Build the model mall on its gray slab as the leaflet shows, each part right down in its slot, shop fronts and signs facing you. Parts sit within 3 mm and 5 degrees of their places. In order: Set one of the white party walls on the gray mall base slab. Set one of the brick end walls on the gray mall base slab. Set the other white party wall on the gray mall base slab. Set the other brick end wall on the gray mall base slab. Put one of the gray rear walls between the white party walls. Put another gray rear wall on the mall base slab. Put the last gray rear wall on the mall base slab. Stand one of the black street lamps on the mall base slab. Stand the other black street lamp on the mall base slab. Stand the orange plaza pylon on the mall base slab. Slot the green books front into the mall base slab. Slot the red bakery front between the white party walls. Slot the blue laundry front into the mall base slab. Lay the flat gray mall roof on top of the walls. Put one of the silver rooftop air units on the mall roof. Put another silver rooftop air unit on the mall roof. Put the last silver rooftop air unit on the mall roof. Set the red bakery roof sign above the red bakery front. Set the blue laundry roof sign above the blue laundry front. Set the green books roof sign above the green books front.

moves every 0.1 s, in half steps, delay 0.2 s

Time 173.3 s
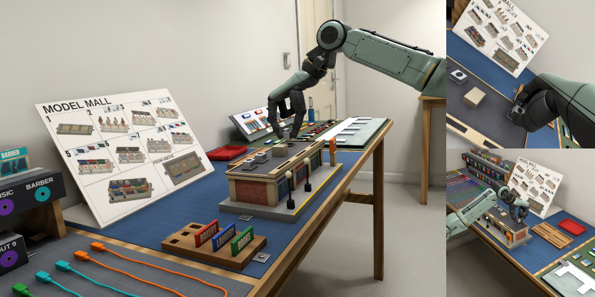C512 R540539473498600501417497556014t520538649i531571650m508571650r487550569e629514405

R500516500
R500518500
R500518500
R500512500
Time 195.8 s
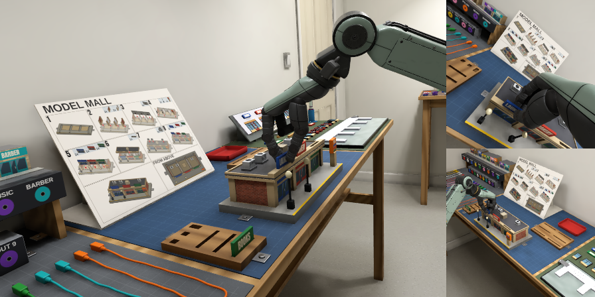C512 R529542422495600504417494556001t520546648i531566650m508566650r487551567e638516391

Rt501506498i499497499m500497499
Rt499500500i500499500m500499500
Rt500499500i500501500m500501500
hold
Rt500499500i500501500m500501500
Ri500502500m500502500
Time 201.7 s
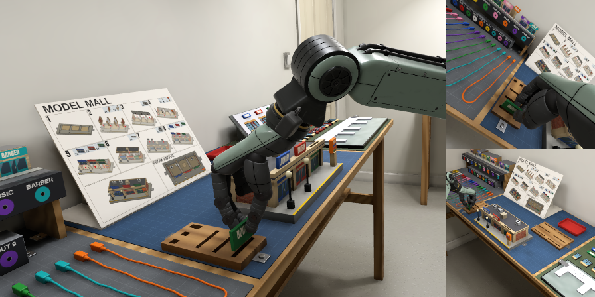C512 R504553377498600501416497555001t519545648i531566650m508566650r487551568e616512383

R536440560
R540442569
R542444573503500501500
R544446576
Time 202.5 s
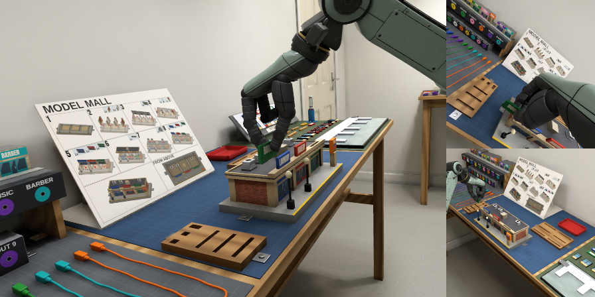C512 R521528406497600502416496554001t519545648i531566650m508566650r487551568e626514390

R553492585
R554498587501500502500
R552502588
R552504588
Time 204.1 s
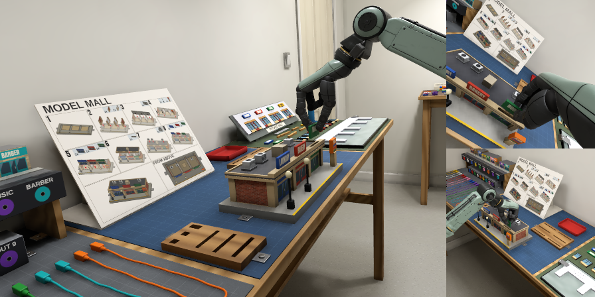C512 R557535463495600503416495555001t519545648i531566650m508566650r487551568e642516395

hold
hold
Rt501510497i498494498m500493497r500501499
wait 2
R499500498
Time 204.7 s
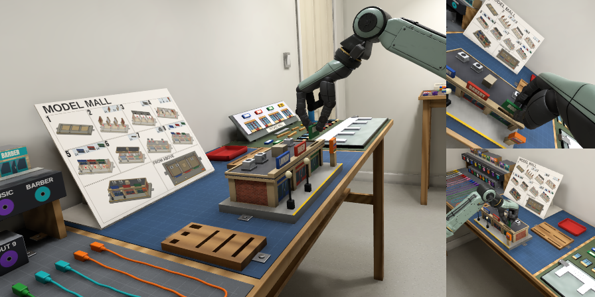C512 R557535464496600503417495555001t519545648i530566650m509565650r487551567e642516395

hold
hold
hold
R500504500501496502500
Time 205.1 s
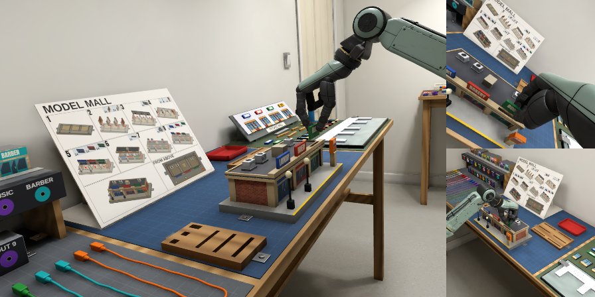C512 R556535463496600503417495555001t519545648i530566650m509565650r487552567e642516394

R500510500502492503500
R500516500501494502500
R500516500
R500516500
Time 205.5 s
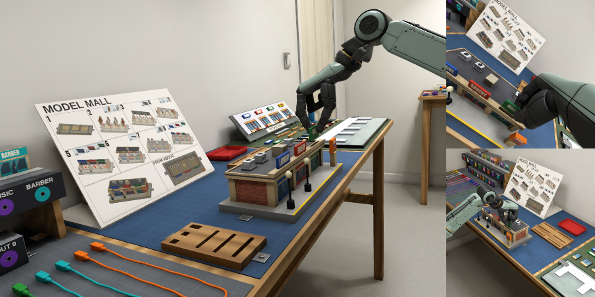C512 R556537463494600504415493552001t519545648i530566650m509565650r487552567e643516394

R500516500
R500516500
R500514500
R500508500
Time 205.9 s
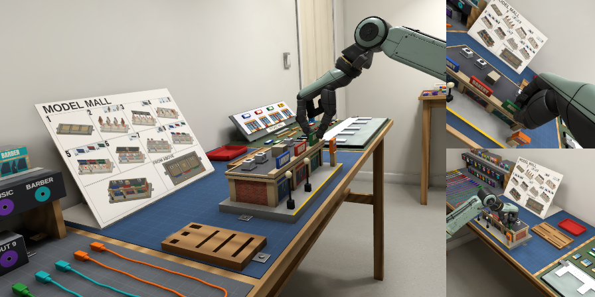C512 R556540463494600504415493552001t519545648i530566650m509565650r487552567e644516393

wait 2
Rt500508498i500496499m499495498
Rt500503499i500499499m500498499
Rt500499500i500501500m500501500
hold
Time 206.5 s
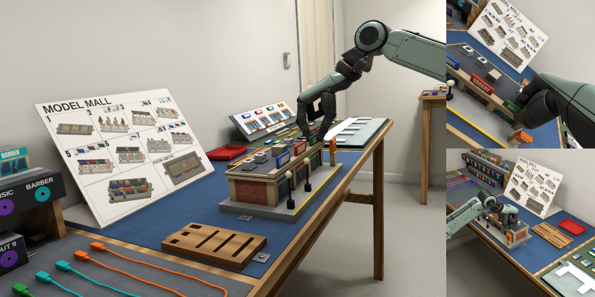C512 R556542463494600504415493552002t519545648i530566650m509565650r487552567e644517392

Rt500499500i500501500m500501500
Ri500501500m500501500
Rt500497500i500503500m500503500
Rt500497500i500503500m500503500
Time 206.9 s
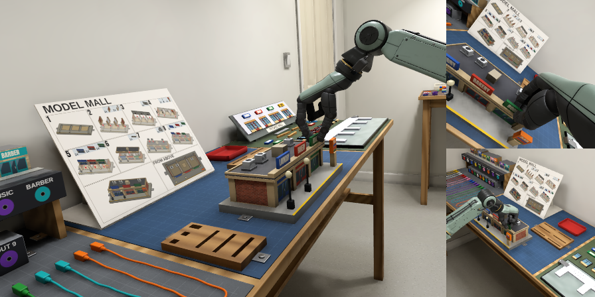C512 R556541463494600504415493552006t519543648i530568650m509567650r487552567e644517392

Ri500503500m500504500r500499502
Ri500502500m500504500r500498507
R500498500r500497509
R500484500r500498508
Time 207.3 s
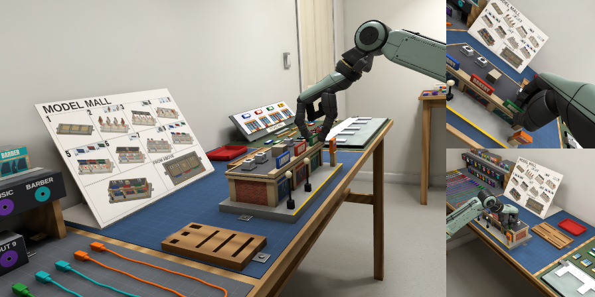C512 R556542463494600504415493552012t519540648i530571650m509571650r487551570e644517392

R502468499t500499500i501502500m499501499r500499505
R507454496t500495500i501505500m499504499r500500503
R512448492t500492500i500508500m500508500r500500502
R518446488t500490500i500510500m500510500
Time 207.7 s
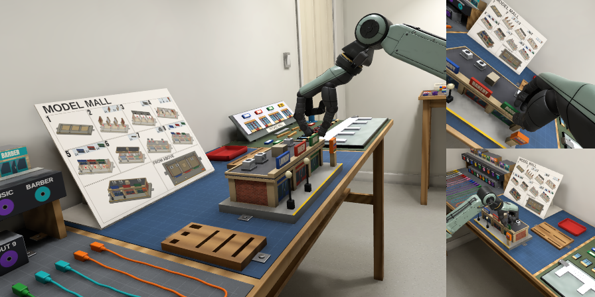C512 R557535463494600504415493552016t519539648i531573650m508574649r487548578e643516393

R525450484t500489500i500511500m500511500r500500501
R527452483t500489500i500511500m500511500
R525454484t500488500i500511500m500511500
R522458486t500488500i500511500m500511500
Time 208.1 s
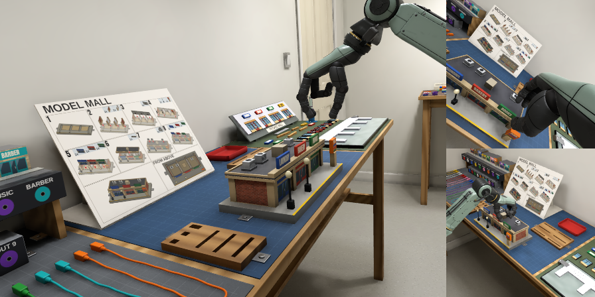C512 R562524460494600504415493552042t519526648i531587650m508587650r487548580e643516394

R517468489t500488500i500511500m500511500
R508482495t500489500i500511500m500511500
Rt500489500i500511500m500511500
R499500498t501489500i500511500m500511500
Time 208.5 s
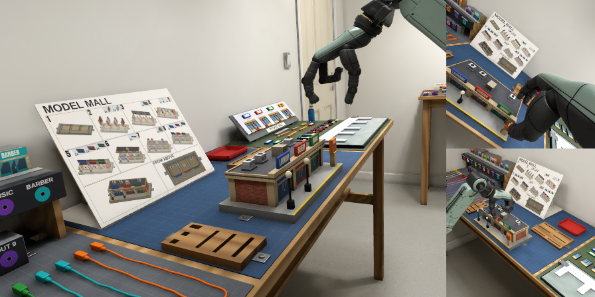C512 R566517457494600504415493552074t519510649i531603650m508603650r487548580e642516395

Rt501489500i500511500m500511500
Rt500489500i500510500m500511500
Rt500489500i500510500m500511500
Rt500490499i500509499m500510500
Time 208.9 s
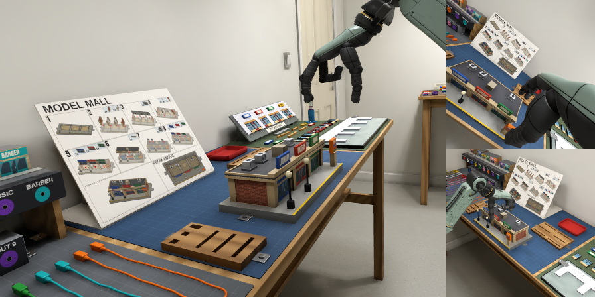C512 R566517457494600504415493552099t520497649i531615650m508615650r487548580e642516395

Rm500507500
Rt500497499i500504499
Ri500502500
hold
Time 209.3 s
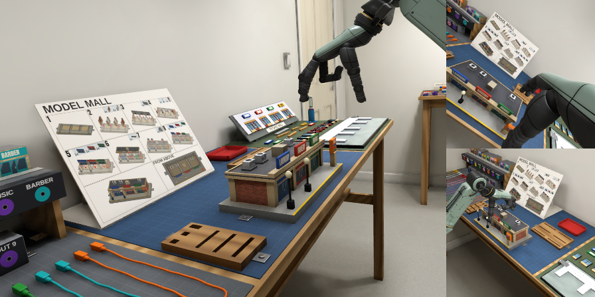C512 R566517457494600504415493552115t519488648i531624649m508625650r487548580e642516395

hold
hold
hold
hold
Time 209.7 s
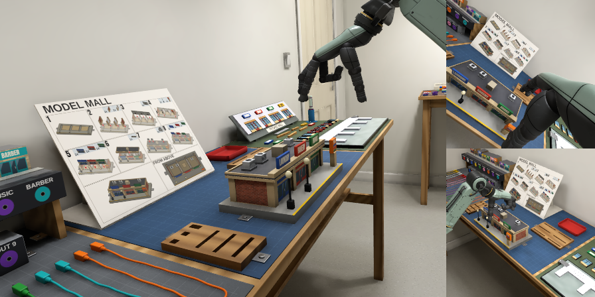C512 R566517457494600504415493552115t519487647i531625649m508626650r487548580e642516395

hold
hold
hold
hold
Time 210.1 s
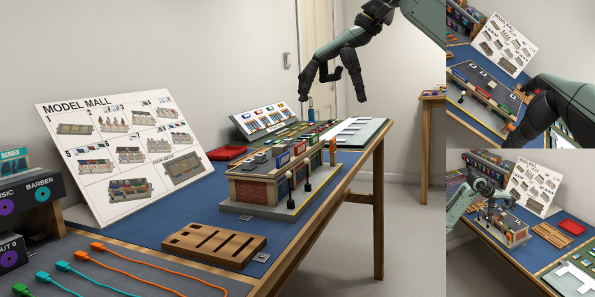C512 R566517457494600504415493552115t519487647i531625649m508626650r487548580e642516395

hold
hold
hold
hold
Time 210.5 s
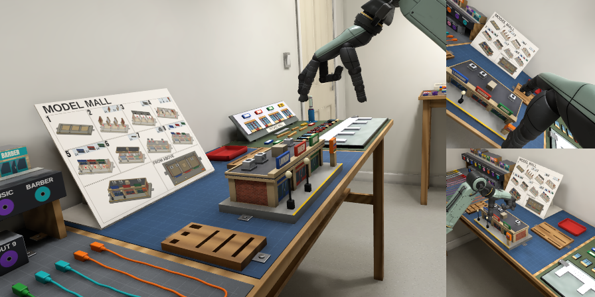C512 R566517457494600504415493552115t519487647i531625649m508626650r487548580e642516395

done
